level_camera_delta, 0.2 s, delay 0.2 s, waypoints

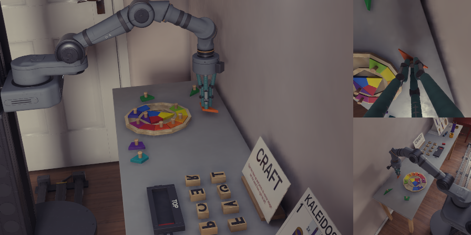R 79 833 1785, 0 100 0, 91 0 42, 14. Base. Camera 872, -2 44 90, 100 4 0

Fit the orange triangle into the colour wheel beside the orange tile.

R442465472500410500486 B500499500
